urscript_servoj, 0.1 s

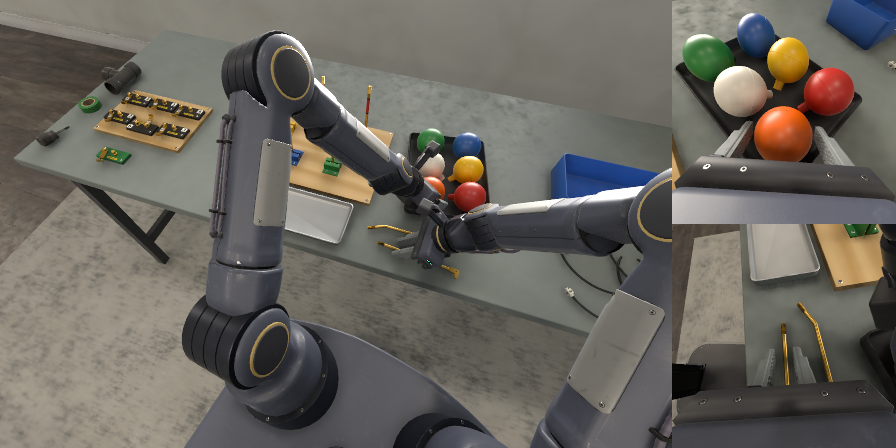R joints -21 54 -4 104 48 28 60, 418 77 19, -6 60 -80, 99 10 0, 25. L joints 3 49 12 104 27 -12 117, 592 74 40, 61 -33 -72, -48 -88 0, 87. Torso joints 465. Camera 34 34 690, 47 26 -85, 49 -87 0
servoj([-0.3684, 0.9419, -0.0680, 1.8194, 0.8299, 0.4865, 1.0468]) # right
rq_move(197) # right
servoj([0.0610, 0.8626, 0.2029, 1.8190, 0.4796, -0.2148, 2.0370]) # left
rq_move(53) # left
set_torso([0.465])

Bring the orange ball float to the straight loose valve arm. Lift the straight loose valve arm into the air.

servoj([-0.3604, 0.9495, -0.0646, 1.8173, 0.8315, 0.4826, 1.0381]) # right
servoj([0.0590, 0.8617, 0.2001, 1.8156, 0.4818, -0.2103, 2.0361]) # left
